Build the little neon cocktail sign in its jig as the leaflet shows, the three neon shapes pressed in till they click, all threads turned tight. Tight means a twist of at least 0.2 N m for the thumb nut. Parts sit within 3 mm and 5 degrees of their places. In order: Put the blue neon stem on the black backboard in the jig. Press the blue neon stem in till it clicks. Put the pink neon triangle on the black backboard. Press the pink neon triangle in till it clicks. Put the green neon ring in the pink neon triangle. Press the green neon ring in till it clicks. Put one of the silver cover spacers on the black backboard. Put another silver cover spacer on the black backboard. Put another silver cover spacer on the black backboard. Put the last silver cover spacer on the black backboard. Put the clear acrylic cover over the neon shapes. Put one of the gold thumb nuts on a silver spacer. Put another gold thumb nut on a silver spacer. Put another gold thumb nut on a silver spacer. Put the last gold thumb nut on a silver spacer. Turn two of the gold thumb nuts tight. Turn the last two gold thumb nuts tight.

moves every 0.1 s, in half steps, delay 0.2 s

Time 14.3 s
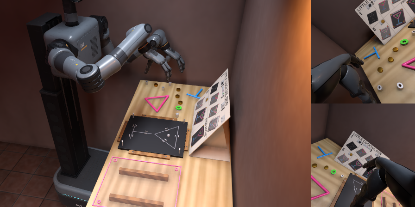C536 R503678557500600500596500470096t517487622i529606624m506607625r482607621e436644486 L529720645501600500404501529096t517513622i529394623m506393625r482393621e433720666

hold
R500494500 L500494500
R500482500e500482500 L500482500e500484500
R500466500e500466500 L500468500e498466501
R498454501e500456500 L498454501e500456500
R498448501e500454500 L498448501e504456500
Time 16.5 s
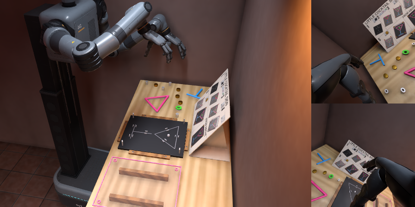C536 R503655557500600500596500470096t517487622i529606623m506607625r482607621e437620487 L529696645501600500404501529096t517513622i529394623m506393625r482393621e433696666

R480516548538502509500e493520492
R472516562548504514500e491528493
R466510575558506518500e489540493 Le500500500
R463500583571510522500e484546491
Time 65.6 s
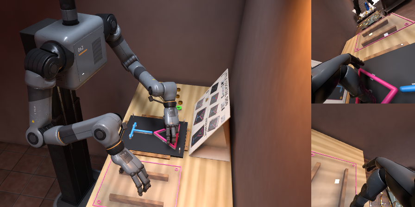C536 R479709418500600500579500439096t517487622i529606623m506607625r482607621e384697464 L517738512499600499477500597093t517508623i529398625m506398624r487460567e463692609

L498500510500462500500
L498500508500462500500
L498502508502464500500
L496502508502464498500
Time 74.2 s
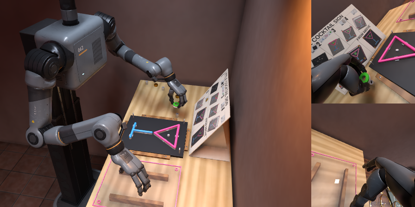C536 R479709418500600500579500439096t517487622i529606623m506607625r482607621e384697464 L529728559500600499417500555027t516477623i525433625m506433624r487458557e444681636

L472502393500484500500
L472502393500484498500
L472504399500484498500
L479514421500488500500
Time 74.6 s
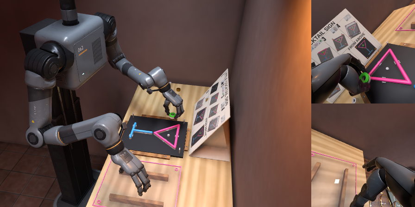C536 R479709418500600500579500439096t517487622i529606623m506607625r482607621e384697464 L523728536500600500410500544027t516477623i525433625m506433624r487458557e445692619

L486528447500492500500
L491538472500496500500
L496540488
L498526496
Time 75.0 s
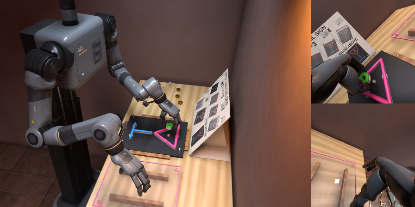C536 R479709418500600500579500439096t517487622i529606623m506607625r482607621e384697464 L519733520500600500407500537027t516477623i525433625m506433624r487458557e446698604

L500510500
hold
hold
hold
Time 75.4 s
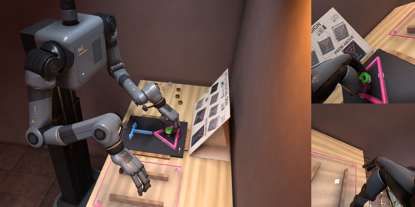C536 R479709418500600500579500439096t517487622i529606623m506607625r482607621e384697464 L518737519500600500407500537027t516477623i525433625m506433624r487458557e445698603

L498510498500498500500
L498520496
L498526498
L500526500
L500524500
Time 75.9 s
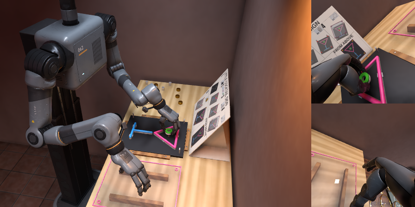C536 R479709418500600500579500439096t517487622i529606623m506607625r482607621e384697464 L518739519500600500407500536027t516477623i525433625m506433624r487458557e445698602

L500518500
L500510500
hold
hold
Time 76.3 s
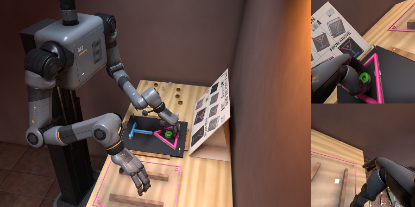C536 R479709418500600500579500439096t517487622i529606623m506607625r482607621e384697464 L518744519501600500407501536027t516477623i525433625m506434624r487458557e444698602

hold
Lt501490498i500505499m500504499
Lt500499500i500500501m500499500
Lt500501500i500499500
Lt500501500i500498500m500498500
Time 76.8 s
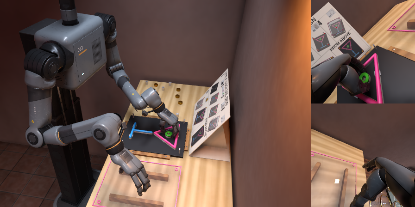C536 R478709418500600500579500439096t517487622i529606623m506607625r482607621e384697464 L518744519501600499407501536027t516477624i525433625m506434624r487458557e444698602

Lt500501499i500498499m500497500
Lt500502500i500497500m500496501
Lt500505500i501493500m500490501r500501504
Lt501504500m500488501r500501505
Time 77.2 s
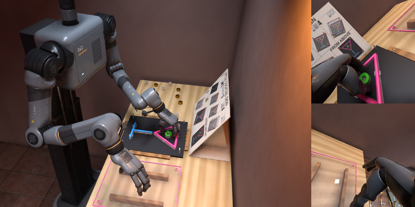C536 R478709418500600500579500439096t517487622i529606623m506607625r482607621e384697464 L518744519501600499407501536031t516480624i526431625m506433624r487458557e444698602

Lt501502500m500486501r500501505
L502506500m500486502r500501505
Lt500499500m500487502r500501505
Lm500488502
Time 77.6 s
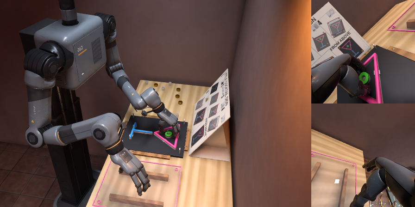C536 R478709418500600500579500439096t517487622i529606623m506607625r482607621e384697464 L518744519501600499407501536041t517484623i526424625m506429623r487459562e444698602

L504506500
L502506500m500488502
L500496502
L500480502
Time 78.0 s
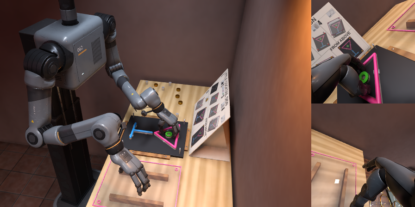C536 R478709418500600500579500439096t517487622i529606623m506607625r482607621e384697464 L517744519501600499407501536042t517483623i526424625m506425624r487460566e444698602

L504474500t500494500i499506500m500504500
Lt500489500i499512500m500512499
Lt500488500i499513500m500513499
L498498500t500489500m500512500
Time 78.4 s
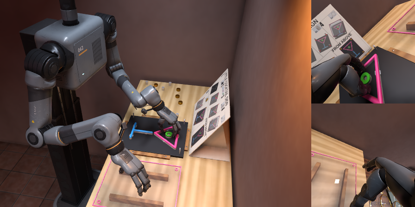C536 R479709418500600500579500439096t517487622i529606623m506607625r482607621e384697464 L517741519500600500407500536044t517482623i526425625m506417625r487460567e444698603

Lt500492500i499506500m500512500
Lt500498500m500510500
Lt500498500
Lt500498499i500503499m500501499
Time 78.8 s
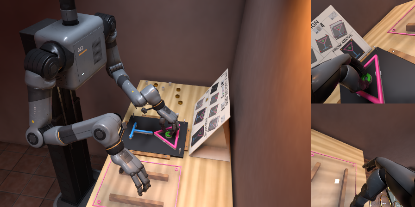C536 R479709418500600500579500439096t517487622i529606623m506607625r482607621e384697464 L517740519500600500407500536016t517468624i525438625m506434625r487460567e444698603

L500506500t501492498i500505498m500502498r500499498
L500516500t500499500i500501500m500501500r500499500
L500522500t500497500i500501500m500503500r500500499
L498528502t501494498i500502499m500504499r500500497
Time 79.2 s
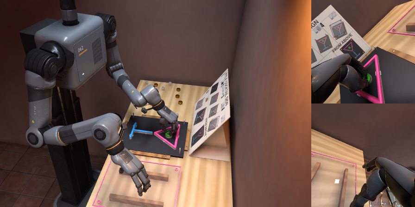C536 R479709418500600500579500439096t517487622i529606623m506607625r482607621e384697464 L517741519500600500407500536007t517465623i524442624m506440624r487460566e444698603

L498532502t501492497m500504499r500500497
Lt501495499i500501500m500502500r500500497
Lt501498500i500499501r500500497
Lm500499500
